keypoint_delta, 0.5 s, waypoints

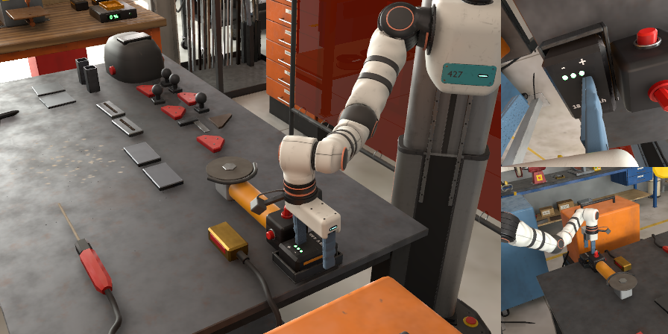R 97 710 939, 7 100 5, -53 0 85, 81. Camera 776, -1 50 87, 100 2 0

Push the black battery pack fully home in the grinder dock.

R458489497503500503504499503
